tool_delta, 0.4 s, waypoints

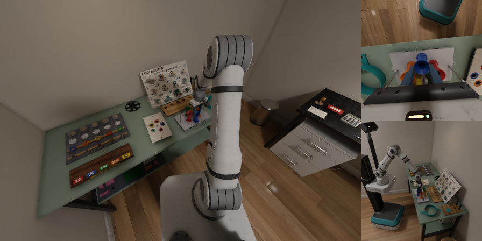R 116 624 592, 0 100 0, -85 0 -52, 37. Base. Camera 747, 0 77 63, 100 0 0

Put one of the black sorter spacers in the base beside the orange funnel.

R501500479500500500500
